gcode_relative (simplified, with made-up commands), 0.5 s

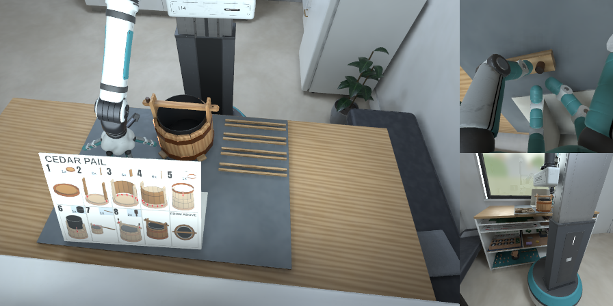R 658 -229 902, -1 -21 -98, 97 24 -6, 26, tips 0 -21 147, 113 -36 129, 12 17 147, -12 17 147, -112 -37 130. Base. Camera 1164 150 1704, -56 -1 -83, -3 100 2

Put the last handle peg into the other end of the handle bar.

G91 G1 X0.2 Y-0.4 Z-26.4 A0.5 B0.2 C0.0 S8.6
M100 (thumb) 0.0 9.4 0.0
M100 (middle) -4.1 -6.9 0.2
M100 (ring) 5.1 -8.0 0.2
